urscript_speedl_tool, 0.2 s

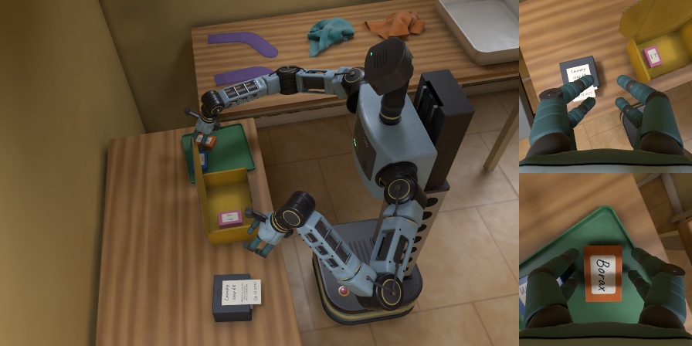R -299 1313 1229, -34 93 12, 31 0 95, 69, tips 19 -43 131, 19 42 131, -19 43 131, -19 -42 131. L -72 1100 637, -52 85 12, 22 0 98, 30, tips 19 23 131, 19 -23 131, -19 -23 131, -19 23 131. Base. Camera 1346, -4 78 62, 100 5 0

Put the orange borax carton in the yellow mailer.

speedl(in_tool([-0.002, 0.002, 0.006, 0.00, 0.00, 0.00]), a=5) # right
rq_move(96) # right
set_thumb([0.000, 0.000, 0.000]) # right
set_index([0.000, 0.000, 0.000]) # right
set_middle([0.000, 0.000, 0.000]) # right
set_ring([0.000, 0.000, 0.000]) # right
speedl(in_tool([0.000, 0.000, 0.000, 0.00, 0.00, 0.00]), a=5) # left
rq_move(187) # left
set_thumb([0.000, 0.000, 0.000]) # left
set_index([0.000, 0.000, 0.000]) # left
set_middle([0.000, 0.000, 0.000]) # left
set_ring([0.000, 0.000, 0.000]) # left
set_base([0.000, 0.000, 0.00])
